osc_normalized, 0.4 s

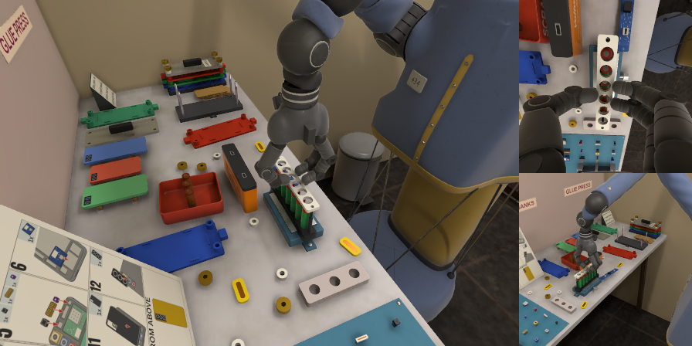R 619 129 115, -1 0 -100, -100 1 1, 19, tips 0 -22 159, 15 19 160, -15 19 160. Camera 842 524 530, -26 -70 -66, -93 37 -2

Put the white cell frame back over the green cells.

[0.001, 0.001, -0.033, -0.012, -0.054, 0.001, 0.94, 0.000, 0.000, 0.000, 0.000, 0.000, 0.000, 0.000, 0.000, 0.000]
